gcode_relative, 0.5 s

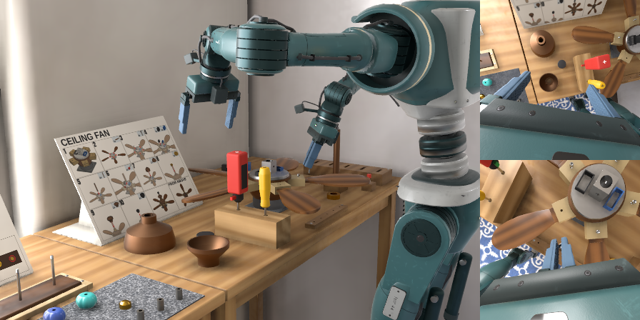R 384 -92 938, 30 24 -92, 68 -73 3, 8. L 446 297 1102, 31 -15 -94, -42 -91 0, 110. Base. Camera -422 1430 1358, 55 -80 -23, -83 -56 -1

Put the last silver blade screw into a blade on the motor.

T1 G91 G1 X60.9 Y34.9 Z-12.6 A2.8 B-0.6 C-2.4 S0.0
T2 G91 G1 X0.0 Y0.0 Z0.0 A0.0 B0.0 C0.0 S110.0
